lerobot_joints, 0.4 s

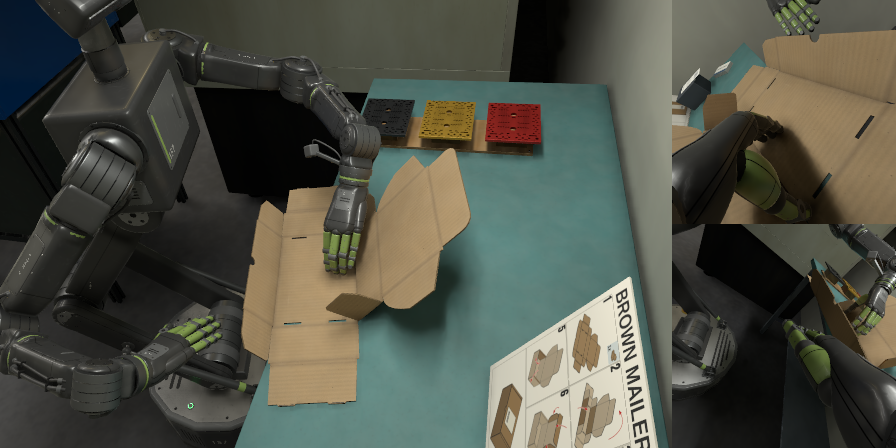R joints -48 33 63 116 105 -103 -83, 137 -424 835, 5 13 -99, 37 92 14, 28, tips 56 104 75, 26 141 100, 5 153 102, -17 145 98, -40 123 85. L joints 75 -1 -82 66 102 -65 -51, 431 -163 866, -1 -2 -100, 35 93 -2, 96, tips 15 8 123, 21 -106 124, 4 -106 125, -13 -107 122, -28 -103 103. Torso joints 375. Base. Camera 539 -938 1690, -10 71 -69, 99 4 -11
{"right_j1.pos": -48.3, "right_j2.pos": 32.8, "right_j3.pos": 63.3, "right_j4.pos": 116.2, "right_j5.pos": 104.7, "right_j6.pos": -102.7, "right_j7.pos": -83.3, "right_grip.pos": 30, "right_thumb_x.pos": 55.8, "right_thumb_y.pos": 103.7, "right_thumb_z.pos": 74.7, "right_index_x.pos": 26.2, "right_index_y.pos": 141.1, "right_index_z.pos": 100.1, "right_middle_x.pos": 4.6, "right_middle_y.pos": 153.3, "right_middle_z.pos": 102.2, "right_ring_x.pos": -17.2, "right_ring_y.pos": 145.0, "right_ring_z.pos": 97.8, "right_little_x.pos": -39.8, "right_little_y.pos": 123.1, "right_little_z.pos": 85.3, "left_j1.pos": 75.2, "left_j2.pos": -0.9, "left_j3.pos": -81.6, "left_j4.pos": 66.1, "left_j5.pos": 101.9, "left_j6.pos": -65.5, "left_j7.pos": -51.1, "left_grip.pos": 100, "left_thumb_x.pos": 15.4, "left_thumb_y.pos": 7.5, "left_thumb_z.pos": 123.1, "left_index_x.pos": 21.0, "left_index_y.pos": -105.9, "left_index_z.pos": 123.9, "left_middle_x.pos": 3.9, "left_middle_y.pos": -105.9, "left_middle_z.pos": 125.4, "left_ring_x.pos": -12.6, "left_ring_y.pos": -106.9, "left_ring_z.pos": 121.6, "left_little_x.pos": -27.9, "left_little_y.pos": -103.5, "left_little_z.pos": 102.7, "t1.pos": 375.4, "forward.pos": 0.0, "left.pos": 0.0, "turn_left.pos": 0.0}

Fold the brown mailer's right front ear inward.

{"right_j1.pos": -44.9, "right_j2.pos": 49.8, "right_j3.pos": 54.7, "right_j4.pos": 101.8, "right_j5.pos": 109.0, "right_j6.pos": -101.6, "right_j7.pos": -91.0, "right_grip.pos": 30, "right_thumb_x.pos": 55.8, "right_thumb_y.pos": 103.8, "right_thumb_z.pos": 74.8, "right_index_x.pos": 26.9, "right_index_y.pos": 143.1, "right_index_z.pos": 97.3, "right_middle_x.pos": 4.6, "right_middle_y.pos": 153.2, "right_middle_z.pos": 102.3, "right_ring_x.pos": -17.3, "right_ring_y.pos": 145.1, "right_ring_z.pos": 97.9, "right_little_x.pos": -39.8, "right_little_y.pos": 123.2, "right_little_z.pos": 85.4, "left_j1.pos": 74.9, "left_j2.pos": -1.1, "left_j3.pos": -82.1, "left_j4.pos": 65.4, "left_j5.pos": 101.5, "left_j6.pos": -65.6, "left_j7.pos": -51.7, "left_grip.pos": 100, "left_thumb_x.pos": 11.4, "left_thumb_y.pos": 6.3, "left_thumb_z.pos": 122.5, "left_index_x.pos": 21.5, "left_index_y.pos": -105.9, "left_index_z.pos": 124.2, "left_middle_x.pos": 4.1, "left_middle_y.pos": -102.7, "left_middle_z.pos": 126.4, "left_ring_x.pos": -12.6, "left_ring_y.pos": -106.9, "left_ring_z.pos": 121.5, "left_little_x.pos": -28.2, "left_little_y.pos": -104.4, "left_little_z.pos": 102.2, "t1.pos": 375.0, "forward.pos": 0.0, "left.pos": -0.1, "turn_left.pos": 0.0}
